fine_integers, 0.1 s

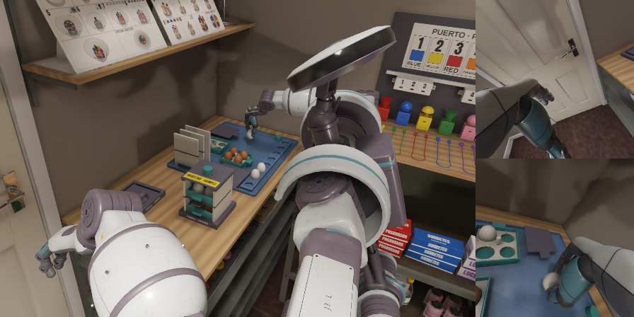R 494 -833 94, 0 0 -100, 66 -75 0, 20, tips 22 28 153, 23 83 155, 9 55 78. L 547 417 305, 1 0 -100, -100 -1 -1, 119, tips 22 14 152, 30 -130 154, 6 -130 154. Base. Camera 99 837 931, 23 -83 -51, -95 -29 5
49370,-83348,9370,29401,11023,-29,2019,2157,2848,15305,2319,8271,15457,907,5543,7833,54719,41708,30483,-22213,22077,-80,11900,2152,1356,15193,2992,-12965,15358,582,-13018,15446,0,0,0

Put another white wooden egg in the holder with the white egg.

54025,-80905,9839,29393,11041,-2,504,2234,3899,15112,2425,7234,15227,911,5464,7887,54715,41726,30428,-22219,22086,-97,11900,2152,1356,15193,2992,-12965,15358,582,-13018,15446,-3,12,0
